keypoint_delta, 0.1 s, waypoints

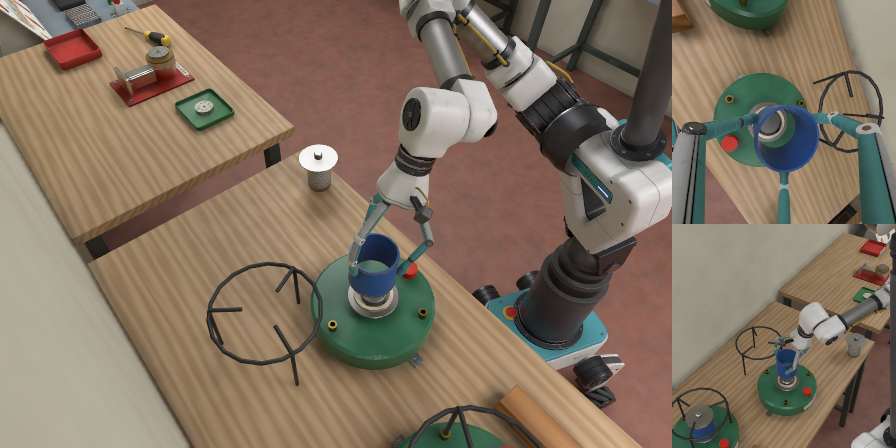R 62 746 518, -26 94 -23, -93 -18 32, 84, tips 0 -49 199, 42 25 199, -41 24 199. Base. Camera 938, -1 78 63, 100 1 0

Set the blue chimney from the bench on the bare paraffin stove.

R506527499489496502515503492t500512499i486491498m514491498 B500501500
